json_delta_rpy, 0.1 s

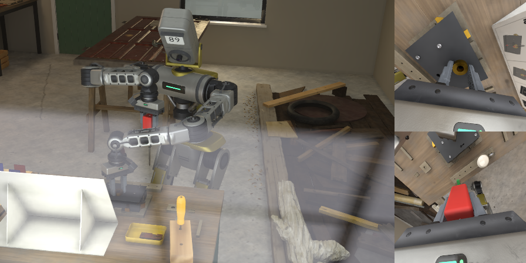R 328 40 271, 0 0 -100, 6 -100 0, 42. L 512 33 73, 0 0 -100, 94 -34 0, 34. Base. Camera 1733 1149 1027, -78 -49 -39, -55 84 3

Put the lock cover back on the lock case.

{"right": {"grip": 0.29}, "left": {"position": {"x": -0.1, "y": 0.0, "z": -1.1}, "grip": 0.00}}
